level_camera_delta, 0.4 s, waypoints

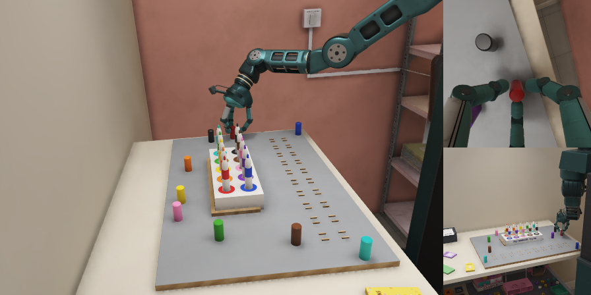R 15 444 1145, -19 98 8, 71 8 70, 29, tips 0 -22 152, 20 11 153, -20 12 152. Camera 498, -2 41 91, 100 6 0

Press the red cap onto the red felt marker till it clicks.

R500497500500500500486t500508500i494496500m505497500
